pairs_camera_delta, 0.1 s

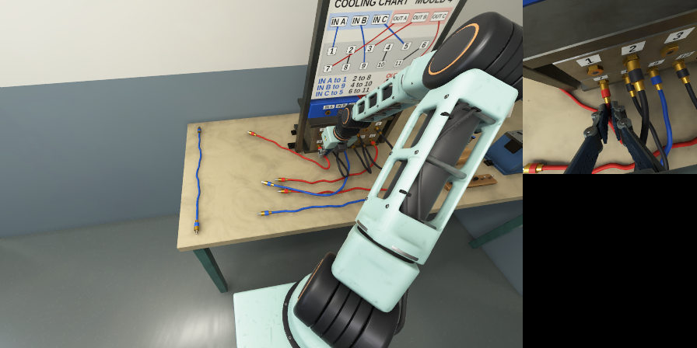R 256 -85 894, -6 29 96, 99 -12 10, 8. Base. Head -9 50. Camera 690, 0 -64 -77

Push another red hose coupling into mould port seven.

grip=+16
